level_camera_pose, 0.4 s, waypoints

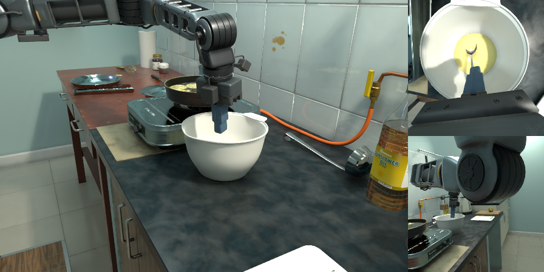R 44 278 733, 8 99 11, 80 0 -60, 0. Camera 410, 1 38 92, 100 -1 0
R511569433508599511580500440000

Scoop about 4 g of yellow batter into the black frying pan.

R510574435503600494581494441026
